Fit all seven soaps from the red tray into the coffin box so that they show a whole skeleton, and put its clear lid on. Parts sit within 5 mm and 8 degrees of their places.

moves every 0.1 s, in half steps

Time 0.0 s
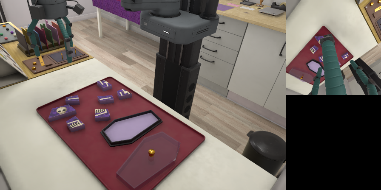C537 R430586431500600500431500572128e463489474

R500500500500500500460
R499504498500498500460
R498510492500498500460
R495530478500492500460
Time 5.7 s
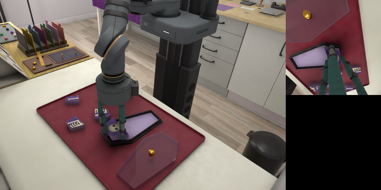C537 R483630385500600500461500408057e488519431

R500512500
R499512498500500500500
R499510498
R498508501
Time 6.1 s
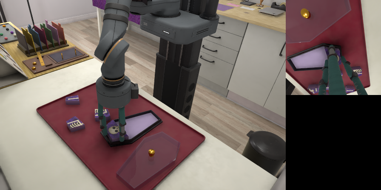C537 R483632385500600500461500408057e488520430

hold
R500502500
hold
hold
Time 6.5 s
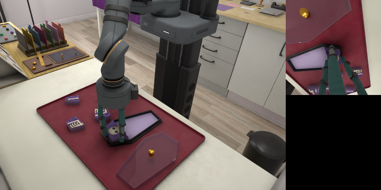C537 R483633385500600500461500408056e488521430

hold
R501500502500500500510
R501500502500500500507
hold
hold
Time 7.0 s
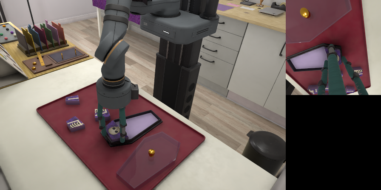C537 R483633385500600500461500408064e488521430

hold
hold
R500494500
R498484501
R493470508
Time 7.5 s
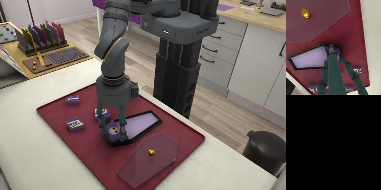C537 R483630385500600500461500408064e488520430

R484458520500500500505
R467460539500502500500e476464539
R452474558e464468547
R441494571500502500500e457476547
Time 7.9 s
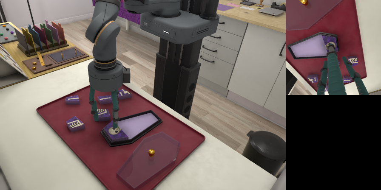C537 R475623395500600499460499408069e483512438

R439512575e455482548
R443522570502504499500
R452524558
R469518540
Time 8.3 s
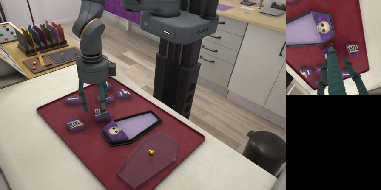C537 R463628409500600500458500409069e474510447

R484510520500500500500
hold
R499500503
R500500500
hold
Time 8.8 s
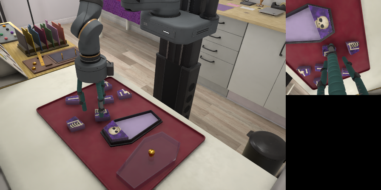C537 R462629410500600500459500409069e473510448

R500502500
R500510500
R501518502
R500520500
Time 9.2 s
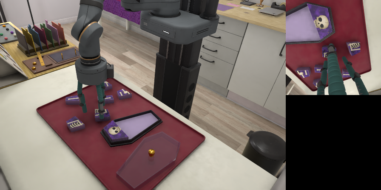C537 R462631410500600500459500409069e472511447

R500520500
R500516500
R500508500500500500481
R500504500
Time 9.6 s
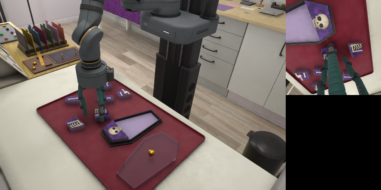C537 R462634410500600500459500409066e472514446

hold
hold
hold
hold
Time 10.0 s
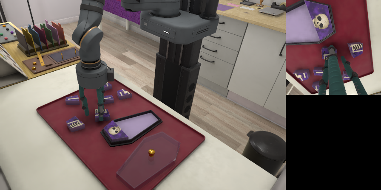C537 R462634410500600500459500409056e472514446

hold
R500500500500500500490
hold
hold
R500494500
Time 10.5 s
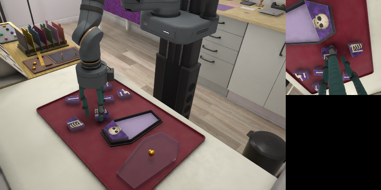C537 R462634410500600500459500409055e472514446

R502484499500504500500
R508468498500520500500
R516456496500538500500
R524454494500560500500
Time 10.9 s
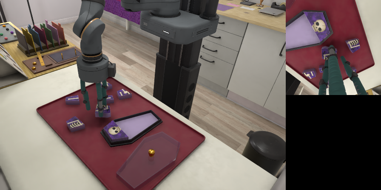C537 R464627410500600499441499419055e474509448

R529460491502578499500
R532476491502588499500
R531490490500592500500
R533500489500590500500
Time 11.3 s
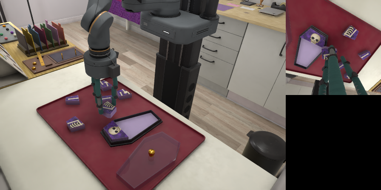C537 R471622408500600500404500472055e479505447

R534500491500590500500
R534500491500590500500
R533500489500592500500e519502494
R533500489499592498500e517506493
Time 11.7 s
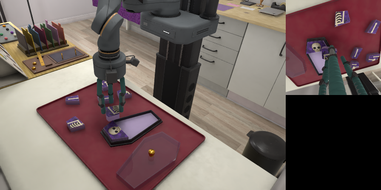C537 R478622405499600500408499539055e483505445

R532500491499590498500e518498495
R534500491500590500500e521498493
R533500489500592500500
R534504491500592500500
